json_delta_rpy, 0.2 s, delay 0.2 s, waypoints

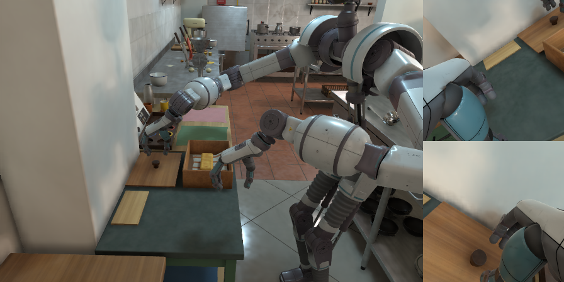R 789 -135 90, -2 0 -100, 99 -17 -1, 52, tips 21 22 153, 30 94 154, 6 94 154. L 535 273 165, 0 -1 -100, -99 17 0, 70, tips 21 -13 154, 30 -103 155, 6 -103 155. Camera 755 1120 727, -15 -89 -43, -99 16 2

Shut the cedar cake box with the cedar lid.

{"right": {"position": {"x": 8.9, "y": 7.2, "z": -5.0}, "rotation": {"roll": 0.1, "pitch": -0.7, "yaw": 0.0}, "thumb": {"thumb_x": 0.1, "thumb_y": -0.2, "thumb_z": 0.0}, "middle": {"middle_x": 0.0, "middle_y": -0.6, "middle_z": -0.1}}, "left": {"position": {"x": -1.4, "y": 9.9, "z": 0.0}, "rotation": {"roll": 0.3, "pitch": -0.6, "yaw": 0.1}, "grip": 0.60, "thumb": {"thumb_x": 0.1, "thumb_y": 0.6, "thumb_z": 0.0}, "index": {"index_x": -0.1, "index_y": 0.3, "index_z": -0.1}, "middle": {"middle_x": 0.0, "middle_y": -1.0, "middle_z": 0.0}}}
